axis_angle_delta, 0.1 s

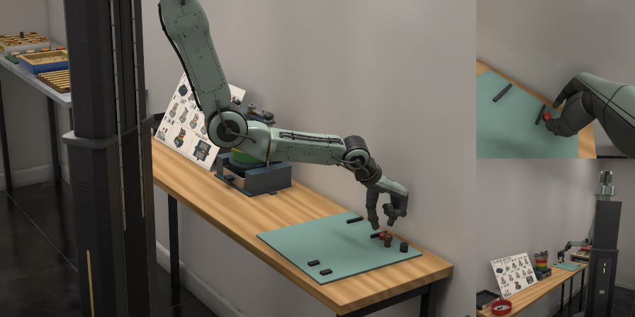R 521 350 59, 0 0 -100, 63 78 0, 16, tips 19 31 149, 20 80 150, 8 53 90, -14 48 79. Base. Camera 987 -1582 966, -40 85 -35, 91 42 0

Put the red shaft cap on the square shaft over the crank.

position: 0.2 0.0 -0.1; rotation: -0.39 -0.92 -0.05 0.4; thumb: 0.0 0.0 0.0; index: -0.1 0.1 0.0; middle: 0.0 0.0 0.0; ring: 0.0 0.0 0.0
